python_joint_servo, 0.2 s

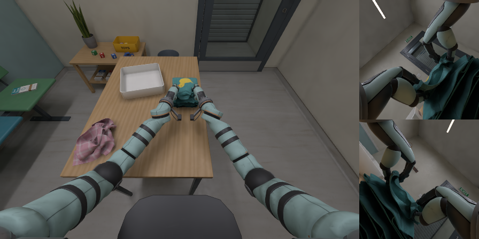R joints 32 8 -19 77 -24 -19 43, 659 -76 903, 76 13 -64, 60 25 76, 9, tips 13 29 104, 18 49 106, 4 51 106. L joints 37 5 -25 72 -39 -23 61, 660 19 903, 76 -14 -64, -60 26 -76, 7, tips 13 -30 104, 18 -49 106, 3 -50 106. Torso joints 271. Base. Head 0 48. Camera 122 0 1389, 59 0 -80, 0 -100 0
right.servo_j([0.565, 0.141, -0.332, 1.349, -0.413, -0.334, 0.753])
right.gripper.move(0.009)
right.move_thumb(0.013, 0.029, 0.104)
right.move_index(0.018, 0.049, 0.106)
right.move_middle(0.004, 0.051, 0.106)
left.servo_j([0.644, 0.081, -0.437, 1.251, -0.673, -0.397, 1.067])
left.gripper.move(0.007)
left.move_thumb(0.013, -0.030, 0.104)
left.move_index(0.018, -0.049, 0.106)
left.move_middle(0.003, -0.050, 0.106)
torso.move(0.271)
base.move(0.000, 0.000, 0.000)
head.move(0.001, 0.836)

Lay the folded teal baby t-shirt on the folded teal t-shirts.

right.servo_j([0.559, 0.151, -0.341, 1.373, -0.394, -0.353, 0.752])
right.gripper.move(0.034)
right.move_thumb(0.012, 0.015, 0.103)
right.move_index(0.017, 0.064, 0.104)
right.move_middle(0.003, 0.064, 0.105)
left.servo_j([0.639, 0.093, -0.450, 1.277, -0.639, -0.418, 1.054])
left.gripper.move(0.034)
left.move_thumb(0.012, -0.015, 0.104)
left.move_index(0.018, -0.065, 0.104)
left.move_middle(0.003, -0.063, 0.105)
